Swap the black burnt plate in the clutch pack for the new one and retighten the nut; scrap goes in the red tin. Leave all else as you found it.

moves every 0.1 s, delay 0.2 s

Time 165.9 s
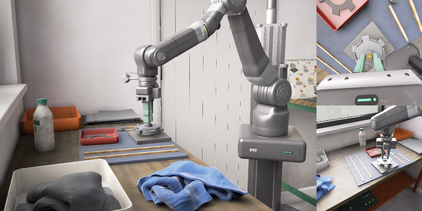C509 R491560527500600500533500594022e566452549

hold
hold
hold
hold
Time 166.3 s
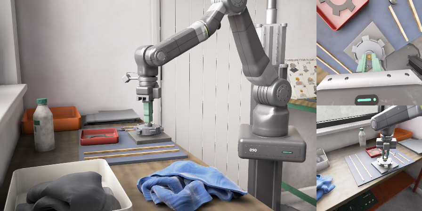C509 R491560527499600500533500595013e566451549

hold
R501499500500522500500
R501499500500545500500
R501500500500553500500
R501500501500553500500
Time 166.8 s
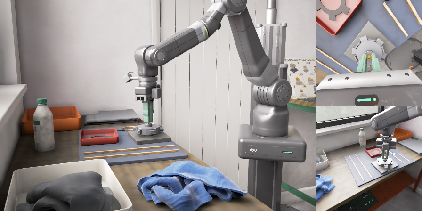C509 R491560527500600501561500579013e566452549

R501499501500554500500
R501499501500554500500
R501499501500554500500
R501499500500554500500
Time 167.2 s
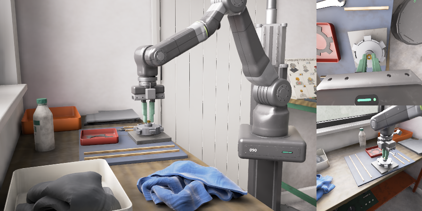C509 R491560527500600501599500511013e566452549

R501499500500554500500
R501499500500554500500
R501500501500554500500
R501500501500553501500
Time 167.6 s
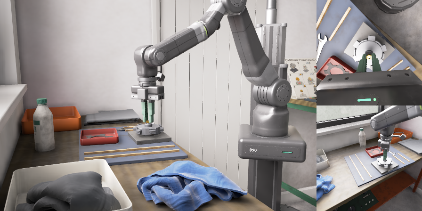C509 R491560527501600500577500436013e566452549

R501499501500553500500
R501499500500554500500
R501499500500554500500
R501499500500554500500
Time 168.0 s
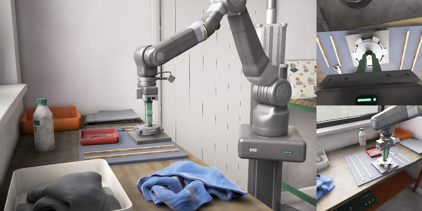C509 R491560527501600500507500400013e566452549

R501499500500554500500
R501499500500554500500
R501499500500554500500
R501499500500554500500
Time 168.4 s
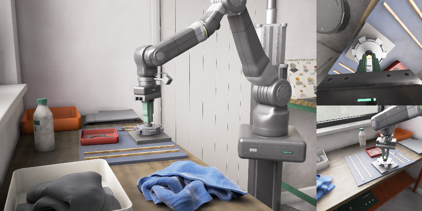C509 R491560527500600500433500426013e566452549

R501500500500553500500
R501500500500553500500
R501499500500554500500
R501499500500554500500
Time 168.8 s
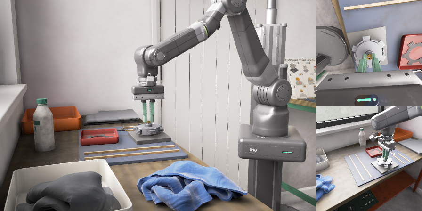C509 R491560527500600500400500497013e566452549

R501499500500554500500
R501499500500550500510
R501499500500531500509
R501499500500512500500
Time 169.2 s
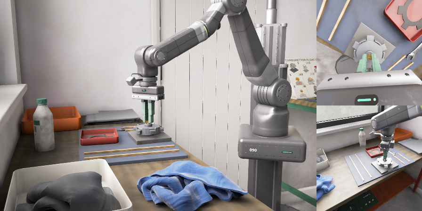C509 R491560527500600500427500569013e566451549

hold
hold
hold
hold
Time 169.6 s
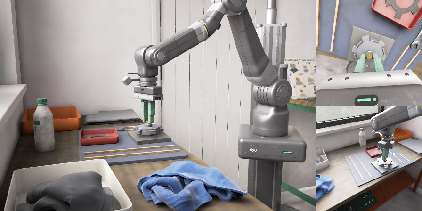C509 R491560527500600500435500576022e566451549

hold
R501500501500477500500
R501500501500455500500
R501499501500447500500
R501499500500446500500
R501499500500446500500
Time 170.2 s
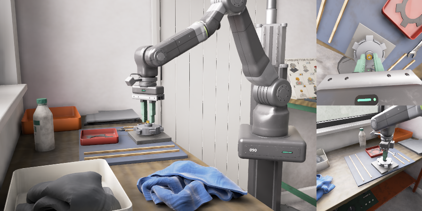C509 R491560527500600500409500542022e566452549

R501499500500446500500
R501499500500446500500
R501499501500446500500
R501499501500447500500
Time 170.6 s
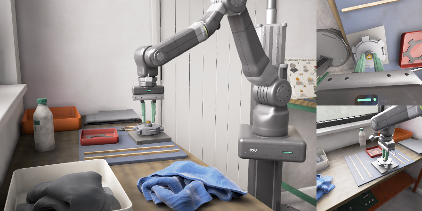C509 R491560527500600500407500463022e566452549

R501499501500447500500
R501499500500446500500
R501499500500446500500
R501499500500446500500
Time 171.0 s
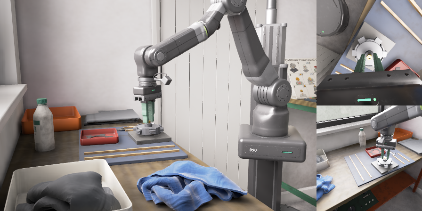C509 R491560527500600500461500408022e566452549

R501499500500446500500
R501499500500446500500
R501499501500446500500
R500500501500446500500
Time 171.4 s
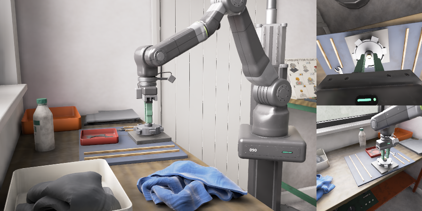C509 R491560527500600500540500408022e566452549

R500500501500447500500
R501499500500447500500
R501499500500446500500
R501499500500446500500
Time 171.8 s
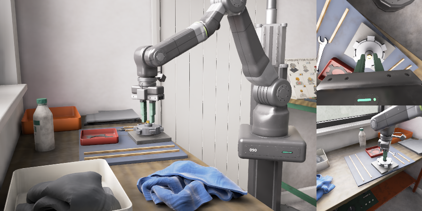C509 R491561527500600500594500465022e566452549

R501499501500446500500
R501499501500446500500
R501499500500446500500
R501499500500446500500
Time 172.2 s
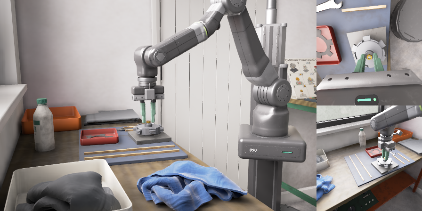C509 R491560527500600501590500544022e566452549

R501499500499450500500
R501499501499469500500
R501499501500489501500
hold
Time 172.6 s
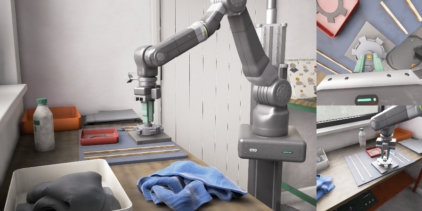C509 R491560527500600500536500593022e566452549

R501499500500500500478
hold
hold
hold
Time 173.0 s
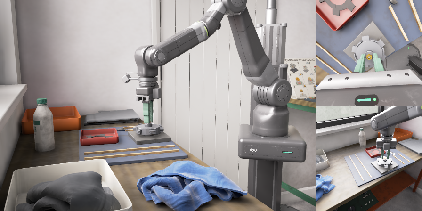C509 R491560527500600500532500595022e566452549

hold
hold
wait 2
R501499500500523500500
R501499500500545500500
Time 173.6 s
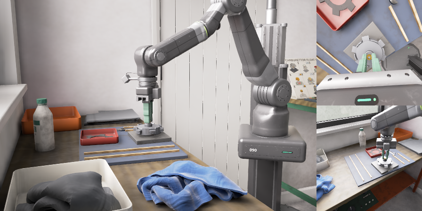C509 R491560527500600500532500595013e566452549

R501499500500553500500
R501499500500553500500
R501499500500554500500
R501499500500554500500
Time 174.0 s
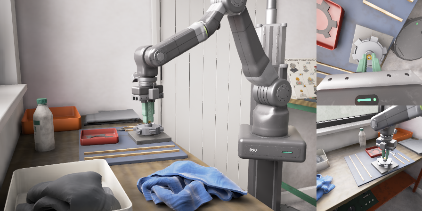C509 R491560527500600500587500549013e566452549

R501499500500554500500
R501499500500554500500
R501499500500554500500
R501499500500554500500
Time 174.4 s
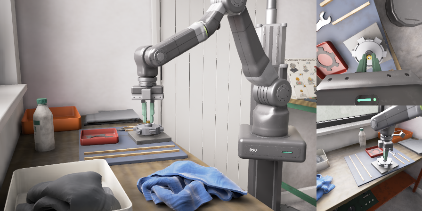C509 R491560527500600500596500471013e566452549

R501499500500554500500
R501499500500554500500
R501499500500554500500
R500499500500554500500
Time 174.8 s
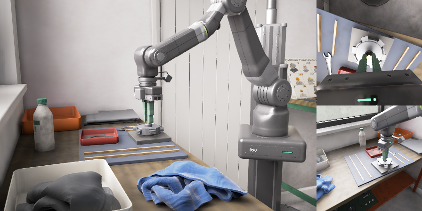C509 R491560527500600500545500411013e566452549

R500499500500553500500
R500499500500553500500
R500499500500554500500
R500499500500554500500
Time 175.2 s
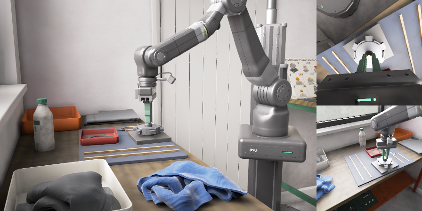C509 R491560527500600500467500406013e566452549

R500499501500554500500
R501499501500554500500
R501499501500554500500
R501499501500554500500
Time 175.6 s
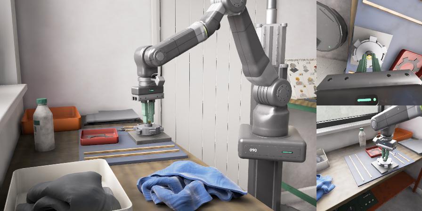C509 R491561527500600500409500459013e566452549

R501499501500554500500
R501499501500554500500
R501499501500554500500
R501499501500550500510
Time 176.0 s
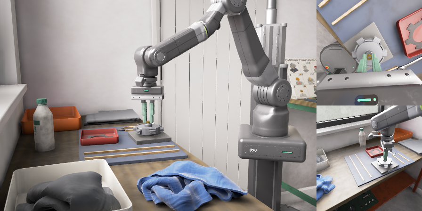C509 R491561527500600499407500537013e566452549

R501499501500531500509
R501499501500511500500
R501499501500502500500
hold
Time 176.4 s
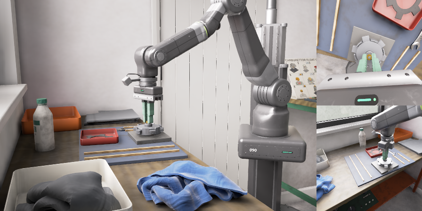C509 R491561527500600500435500576017e566452549

hold
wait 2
R501499500500478500500
R501499500500455500500
R501500500500447500500
